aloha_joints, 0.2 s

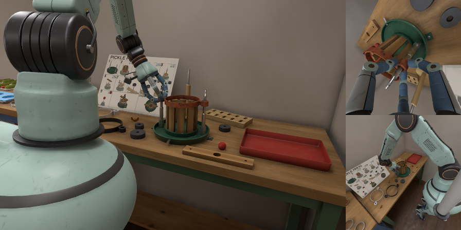R joints -20 35 106 -43 56 21, 459 23 136, 1 -57 -82, 86 42 -28, 21, tips 0 -21 146, 15 10 144, -14 8 145. Torso joints 315. Base. Camera -321 -384 366, 86 39 -32, 42 -91 2
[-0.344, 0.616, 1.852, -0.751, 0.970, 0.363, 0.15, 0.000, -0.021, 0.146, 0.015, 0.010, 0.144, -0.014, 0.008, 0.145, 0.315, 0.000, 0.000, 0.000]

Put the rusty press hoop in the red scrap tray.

[-0.346, 0.561, 1.848, -0.725, 1.016, 0.318, 0.04, 0.000, 0.006, 0.130, -0.010, -0.009, 0.126, 0.016, -0.011, 0.121, 0.315, 0.000, 0.000, 0.000]
